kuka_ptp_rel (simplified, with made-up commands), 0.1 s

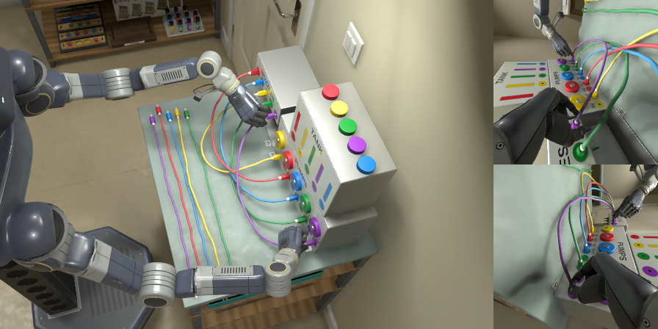R joints 25 51 -12 44 61 -70 -130, 707 -274 907, 71 -1 -70, 1 100 0, 0, tips 15 38 125, 16 55 126, 7 45 63, -10 44 56, -22 42 51. L joints 25 57 -43 64 67 -60 -94, 703 122 1006, 72 -1 -70, 1 100 0, 13, tips 15 -27 124, 15 -67 125, 6 -43 74, -10 -40 66, -21 -39 60. Torso joints 608. Base. Camera 331 -653 2194, 20 46 -87, 95 -30 6

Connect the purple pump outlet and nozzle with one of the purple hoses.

L: PTP_REL {A1 -0.23, A2 0.18, A3 0.05, A4 -0.40, A5 0.07, A6 0.12, A7 -0.12}
L: GRIP(13.1)
